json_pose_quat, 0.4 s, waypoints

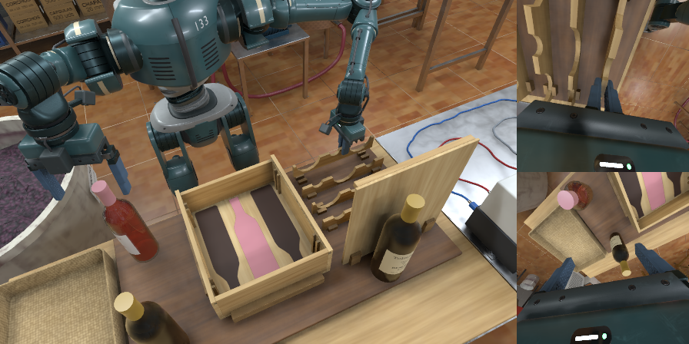R 482 -262 417, 12 -5 -99, 35 94 0, 110. L 355 356 91, 1 -1 -100, -100 1 -1, 8. Base. Camera 948 -95 876, -61 18 -77, 39 92 -9
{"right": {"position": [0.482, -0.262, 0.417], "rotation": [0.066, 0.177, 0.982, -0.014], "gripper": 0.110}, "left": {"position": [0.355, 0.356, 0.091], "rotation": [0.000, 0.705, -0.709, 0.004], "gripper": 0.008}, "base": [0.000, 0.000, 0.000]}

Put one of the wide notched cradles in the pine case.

{"left": {"position": [0.355, 0.339, 0.179], "rotation": [0.001, 0.705, -0.709, 0.003], "gripper": 0.000}}
